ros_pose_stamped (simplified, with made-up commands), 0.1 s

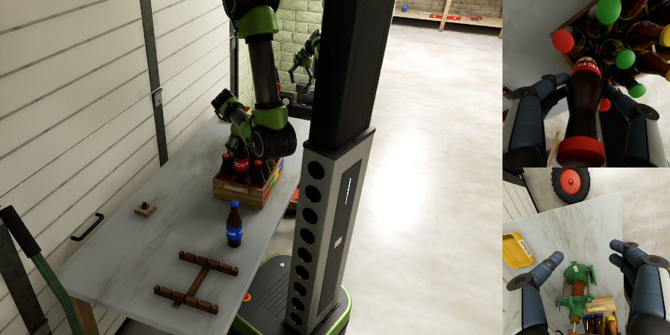R 447 -580 243, 0 0 -100, -97 -24 0, 68, tips 0 -43 145, 12 42 147, -12 42 147. L 232 84 217, 0 1 -100, -24 -97 -1, 46, tips 0 31 145, 12 -32 147, -12 -32 147. Base. Camera -654 1039 1040, 54 -62 -56, -74 -67 2
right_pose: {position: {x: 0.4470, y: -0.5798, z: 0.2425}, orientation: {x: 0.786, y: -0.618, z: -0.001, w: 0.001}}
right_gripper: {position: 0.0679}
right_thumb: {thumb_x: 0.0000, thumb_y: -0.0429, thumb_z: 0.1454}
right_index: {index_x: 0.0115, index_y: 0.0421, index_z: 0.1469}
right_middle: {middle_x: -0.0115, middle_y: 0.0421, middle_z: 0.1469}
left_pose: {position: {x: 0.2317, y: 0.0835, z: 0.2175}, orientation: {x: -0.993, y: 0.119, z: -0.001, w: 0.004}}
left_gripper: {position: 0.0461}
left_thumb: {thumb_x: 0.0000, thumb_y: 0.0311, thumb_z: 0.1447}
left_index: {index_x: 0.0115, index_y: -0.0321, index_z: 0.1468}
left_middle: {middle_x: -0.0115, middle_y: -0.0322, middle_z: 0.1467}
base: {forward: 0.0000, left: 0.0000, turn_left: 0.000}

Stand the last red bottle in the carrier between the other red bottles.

right_pose: {position: {x: 0.4463, y: -0.5799, z: 0.2428}, orientation: {x: 0.786, y: -0.618, z: -0.001, w: 0.001}}
right_gripper: {position: 0.0680}
right_thumb: {thumb_x: 0.0000, thumb_y: -0.0432, thumb_z: 0.1454}
right_index: {index_x: 0.0115, index_y: 0.0425, index_z: 0.1469}
right_middle: {middle_x: -0.0115, middle_y: 0.0425, middle_z: 0.1469}
left_pose: {position: {x: 0.2332, y: 0.0818, z: 0.2124}, orientation: {x: -0.993, y: 0.122, z: -0.003, w: 0.002}}
left_gripper: {position: 0.0316}
left_thumb: {thumb_x: 0.0000, thumb_y: 0.0046, thumb_z: 0.1360}
left_index: {index_x: 0.0115, index_y: -0.0091, index_z: 0.1408}
left_middle: {middle_x: -0.0115, middle_y: -0.0092, middle_z: 0.1407}
base: {forward: 0.0001, left: 0.0000, turn_left: 0.000}
